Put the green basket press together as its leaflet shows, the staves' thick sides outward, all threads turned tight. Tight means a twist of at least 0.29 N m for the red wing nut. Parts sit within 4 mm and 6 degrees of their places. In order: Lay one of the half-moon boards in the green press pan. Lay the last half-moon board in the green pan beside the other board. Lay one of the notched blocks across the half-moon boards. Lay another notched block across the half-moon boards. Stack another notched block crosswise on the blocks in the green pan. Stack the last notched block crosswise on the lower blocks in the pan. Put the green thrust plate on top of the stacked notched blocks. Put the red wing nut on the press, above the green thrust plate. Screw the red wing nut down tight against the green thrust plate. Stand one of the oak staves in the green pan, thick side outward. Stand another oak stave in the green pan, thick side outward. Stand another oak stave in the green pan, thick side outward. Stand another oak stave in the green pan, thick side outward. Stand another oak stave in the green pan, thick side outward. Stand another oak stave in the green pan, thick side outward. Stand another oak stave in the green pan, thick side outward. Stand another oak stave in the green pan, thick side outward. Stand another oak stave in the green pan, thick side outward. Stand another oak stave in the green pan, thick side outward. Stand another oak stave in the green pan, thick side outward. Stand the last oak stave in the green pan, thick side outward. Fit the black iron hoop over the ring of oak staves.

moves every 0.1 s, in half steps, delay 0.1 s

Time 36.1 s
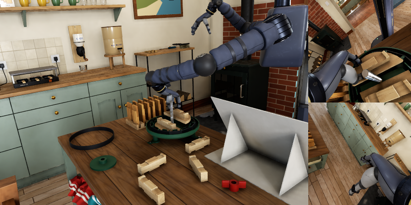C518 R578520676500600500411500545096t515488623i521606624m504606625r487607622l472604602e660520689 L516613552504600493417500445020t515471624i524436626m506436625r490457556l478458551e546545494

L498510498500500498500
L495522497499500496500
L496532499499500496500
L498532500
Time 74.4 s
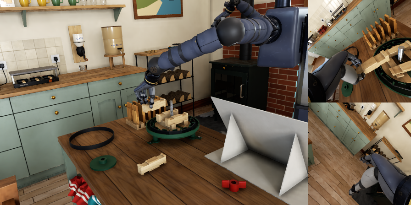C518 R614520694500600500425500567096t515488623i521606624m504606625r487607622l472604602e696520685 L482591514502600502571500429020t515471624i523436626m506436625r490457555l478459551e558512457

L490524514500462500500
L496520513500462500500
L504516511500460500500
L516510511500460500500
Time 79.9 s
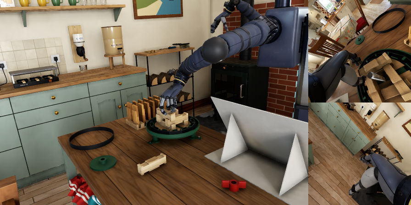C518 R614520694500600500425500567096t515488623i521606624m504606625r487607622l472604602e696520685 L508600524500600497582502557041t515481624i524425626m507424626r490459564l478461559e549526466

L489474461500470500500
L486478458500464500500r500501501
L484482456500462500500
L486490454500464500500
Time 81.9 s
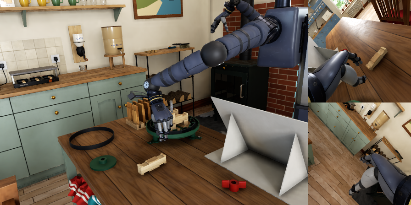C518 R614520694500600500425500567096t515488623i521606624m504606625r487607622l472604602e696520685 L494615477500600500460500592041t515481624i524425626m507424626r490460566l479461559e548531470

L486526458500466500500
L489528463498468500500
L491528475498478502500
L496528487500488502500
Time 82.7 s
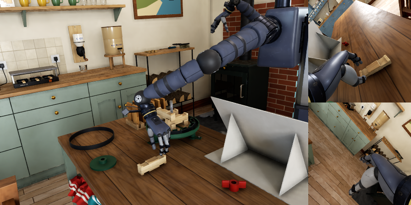C518 R614520694500600500425500567096t515488623i521606624m504606625r487607622l472604602e696520685 L491624469500600500439500579041t515481624i524425626m507424626r490460566l479461559e545539476

hold
L502520500
L502542500
L502550500
L500542500
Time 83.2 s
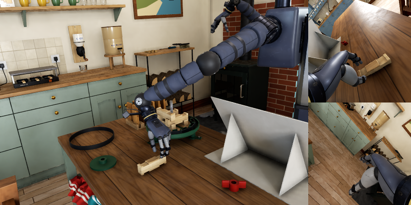C518 R614520694500600500425500567096t515488623i521606624m504606625r487607622l472604602e696520685 L492630469500600500439500579041t515481624i524425626m507424626r490460566l479461559e545543480

L500524500
hold
hold
hold
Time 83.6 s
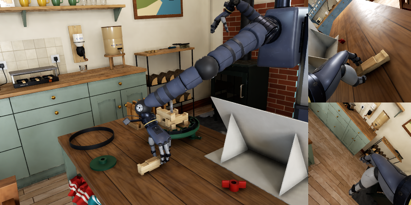C518 R614520694500600500425500567096t515488623i521606624m504606625r487607622l472604602e696520685 L492634469500600500439500579041t515481624i524425626m507424626r490460566l479461559e545545482

L500502500t500496500i500506499m500505499
L500504500t500488500i500513499m500513499
Li500513500m500512500
Lt500489500i500510500m500511500
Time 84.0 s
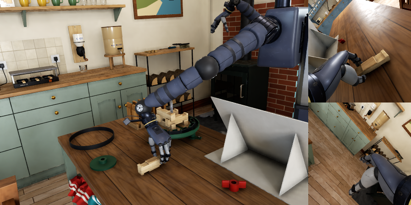C518 R614520694500600500425500567096t515488623i521606624m504606625r487607622l472604602e696520685 L492634469500600500439500579026t515474624i524434625m507433625r490460566l479461559e545546482

L500500500t501500500i500501500m499500500
Lt501490497i499504498m499503498r500500499l500500499
L500498500t502479493i498509496m499507496r500500497l500500498
L500480502t503473490i498513495m500512495l501500497
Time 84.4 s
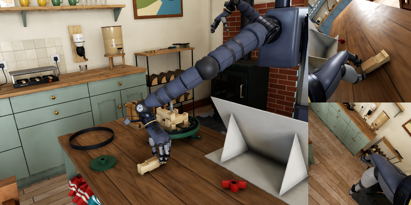C518 R614520694500600500425500567096t515488623i521606624m504606625r487607622l472604602e696520685 L492634469500600500439500579022t515473624i524436626m506435625r490460565l479461559e545546482

L503458506498504500500r500500497
L512446522498514500500t503474491i498515496m499513495r500500497l501499497
L524446542500524500500i498515495m499513495
L531446557500532500500r500500497l500500498
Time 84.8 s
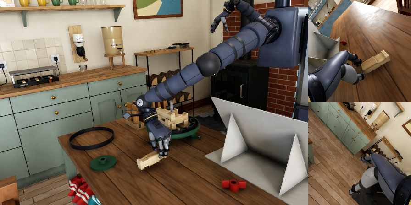C518 R614520694500600500425500567096t515488623i521606624m504606625r487607622l472604602e696520685 L493626472500600499445501583020t515471624i524436626m506436625r490460561l479461555e547537474

L532446563500536500500r500499497l500500498
L532448565500536500500
L534448565500536500500
L534448565502538500500r500499498l500499498
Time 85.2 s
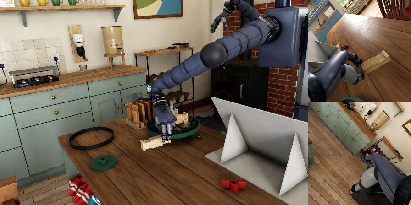C518 R614520694500600500425500567096t515488623i521606624m504606625r487607622l472604602e696520685 L500615486499600499468501595020t515471624i524436625m507436625r490459559l479460553e549529468

L534448565500538500500
L535448567500536500500
L533448567500536500500r500499499l500499499
L532448565500538500500
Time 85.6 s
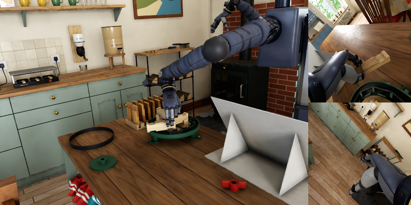C518 R614520694500600500425500567096t515488623i521606624m504606625r487607622l472604602e696520685 L507603500498600499496500600020t515471624i524436625m507436625r490458557l478459551e550526466

L534448565502538500500
L534448565502536500500
L534448565500536502500
L534450565500536502500
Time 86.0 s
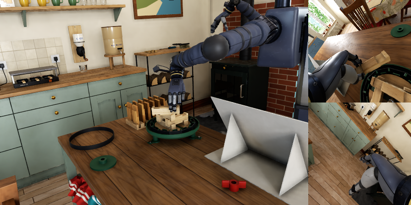C518 R614520694500600500425500567096t515488623i521606624m504606625r487607622l472604602e696520685 L514592514498600500523500597020t515471624i524436625m507436625r490457556l478459551e549526467

L532452563500536500500e485502519
L529458560500538500500e484496521
L528466556500538500500e483492519
L527480550502536500500e486492521
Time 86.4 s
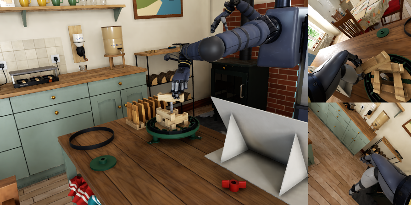C518 R614520694500600500425500567096t515488623i521606624m504606625r487607622l472604602e696520685 L520582527497600501549501587020t515471624i524436625m507436625r490458556l478459551e545526471

L522494545502536500500
L516520530500536500500
L509546517500534500500
L505568505502534500500
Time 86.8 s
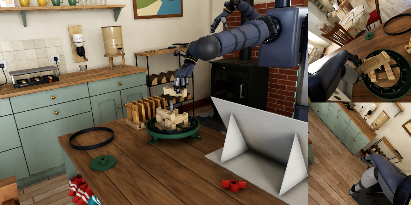C518 R614520694500600500425500567096t515488623i521606624m504606625r487607622l472604602e696520685 L525584536497600502571501571020t515471624i524436625m507436625r490458556l478459551e544526473

L502578500502532502500
L500568498502522502500
L500550498502512500500
L500528500
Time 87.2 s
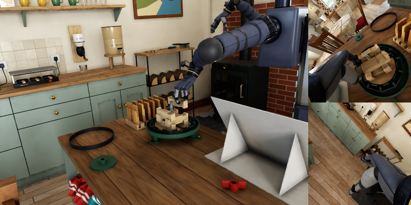C518 R614520694500600500425500567096t515488623i521606624m504606625r487607622l472604602e696520685 L525598536498600503583500556020t515471624i524436625m507436625r490458556l478459551e546529471

hold
L500500500
hold
hold
L500510500500500502500
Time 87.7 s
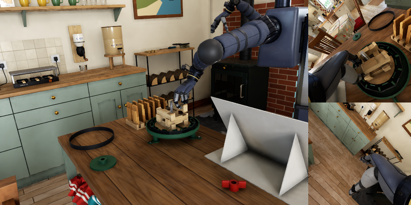C518 R614520694500600500425500567096t515488623i521606624m504606625r487607622l472604602e696520685 L525601536498600503584500555020t515471624i524436625m507436625r490457556l478459551e546529472

L502520500501498504500
L502522500498498502500
L500516500496500499500
L498514500495500497500
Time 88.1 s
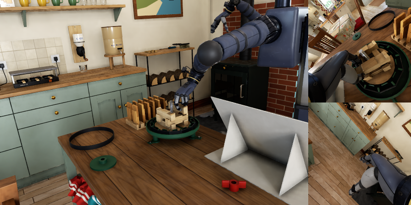C518 R614520694500600500425500567096t515488623i521606624m504606625r487607622l472604602e696520685 L525605536497600503583501555020t515471624i524436625m507436625r490458556l478459551e545531473

L500512502495500495500
L500510502493500495500
L498508502493500497500
L498506500
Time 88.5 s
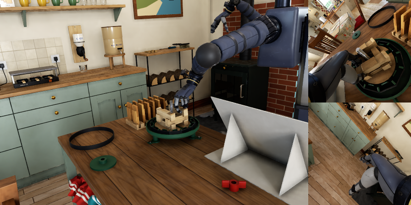C518 R614520694500600500425500567096t515488623i521606624m504606625r487607622l472604602e696520685 L525607536500600498583501555020t515471624i524437625m507436625r490457556l478459551e544533475

hold
hold
L500500500t501486496i499507498m500506498
Lt499500500i500501500m500501500
L500498500t500502500i500499500m500499500
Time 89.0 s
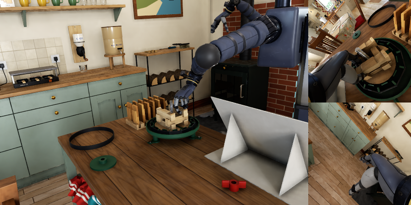C518 R614520694500600500425500567096t515488623i521606624m504606625r487607622l472604602e696520685 L525607536500600497583501555021t514472624i524436625m507435625r490458556l478459551e544533476

L500496500t500502500i500497500m500497500
Lt500503500i500496500m500496500
Lt500507500i500492500m500492500r500501502l500501501
Li500492500r500501504l501502505
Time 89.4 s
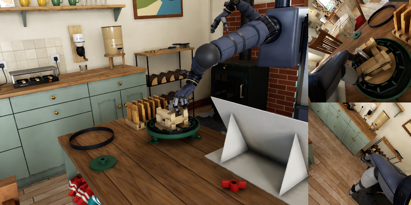C518 R614520694500600500425500567096t515488623i521606624m504606625r487607622l472604602e696520685 L525607536500600497583501555031t514477624i524431626m507431625r490458557l478459551e544533475

Lt501504500l500501504
Lr500501506l500501503
L500496500r500501505l500500503
L500474500r500501505
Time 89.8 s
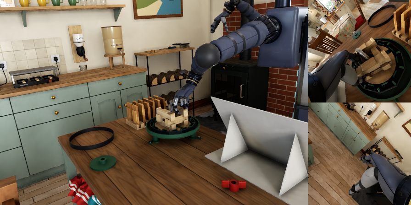C518 R614520694500600500425500567096t515488623i521606624m504606625r487607622l472604602e696520685 L525607536500600497583501555040t515481624i524425626m507426625r490459563l478461556e544533475

L500450502500504498500r500500502l500499503
L497432505500516498500r500500501l501500502
L492422510500528500500
L490418512500536500500
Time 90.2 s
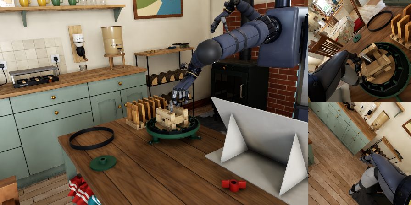C518 R614520694500600500425500567096t515488623i521606624m504606625r487607622l472604602e696520685 L524593537500600497589501546040t515481624i524425626m507426625r490460566l479460559e546527472

L490420512500538500500l500501501
L488420512502538500500
L488420512502536500500
L490420512502536500500
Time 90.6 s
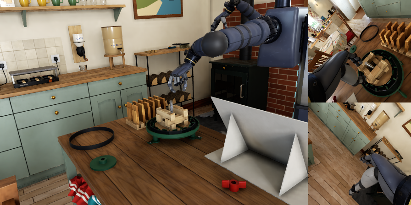C518 R614520694500600500425500567096t515488623i521606624m504606625r487607622l472604602e696520685 L521576540500600498598501520040t515481624i524425626m507426625r490460566l479461560e550520465

L490420514500538500500
L488420514500538500500
L488420512502536500500
L488420512502536500500
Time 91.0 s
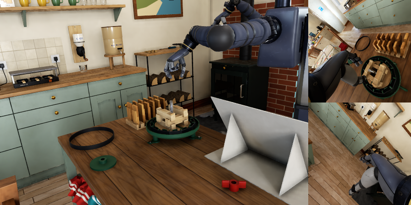C518 R614520694500600500425500567096t515488623i521606624m504606625r487607622l472604602e696520685 L519559543499600498600500492040t515481624i524425626m507426625r490460566l479461560e554516461

L490422512500538500500
L490426512500538500500
L490434514502536500500
L490444514502536500500
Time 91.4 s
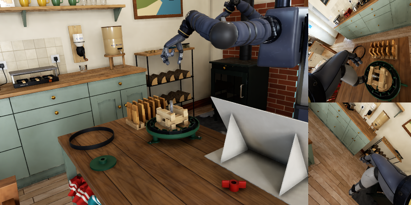C518 R614520694500600500425500567096t515488623i521606624m504606625r487607622l472604602e696520685 L517543546499600499594500465040t515481624i524425626m507426625r490460566l479461560e555514460

L493456516500538500500
L495480517500538500500
L497504519502536500500
L504534520502534500500
